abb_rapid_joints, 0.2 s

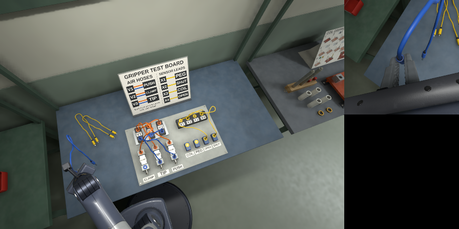R joints -24 -7 105 18 47 -28, 387 204 283, 44 44 -78, 71 -71 0, 13. Torso joints 438. Base. Camera 209 -142 1086, 35 -16 -92, -34 -94 3
MoveAbsJ [-24.5,-7.5,104.8,17.6,47.3,-28.4], vmax, fine, tool0;
g_MoveTo 12.6;
Set_torso [437.9];
Set_base [0.0,0.0,0.0];

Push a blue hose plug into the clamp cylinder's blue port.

MoveAbsJ [-11.3,-8.8,110.4,27.3,48.3,-46.4], vmax, fine, tool0;
g_MoveTo 0.1;
